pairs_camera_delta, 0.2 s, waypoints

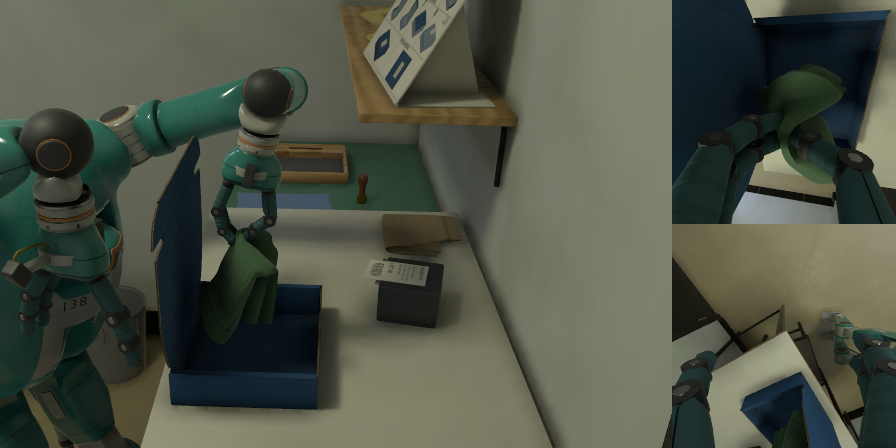R -293 130 872, -4 90 43, -90 -22 39, 126, tips 0 -75 146, 12 74 147, -12 74 147. L -153 16 1198, -23 88 42, 97 23 5, 2, tips 0 10 144, 12 -9 146, -12 -8 146. Base. Camera 765, 4 -90 -43

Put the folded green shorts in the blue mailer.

R: position x=+0 y=+0 z=+0 rotation rx=+0.0 ry=+0.1 rz=+0.1 | L: position x=-1 y=+6 z=-11 rotation rx=+0.0 ry=-2.2 rz=+0.0 grip=-1 thumb thumb_x=+0 thumb_y=-23 thumb_z=-14 index index_x=+0 index_y=+19 index_z=-9 middle middle_x=+0 middle_y=+18 middle_z=-9 | base forward=+0 left=+0 turn_left=+0.0
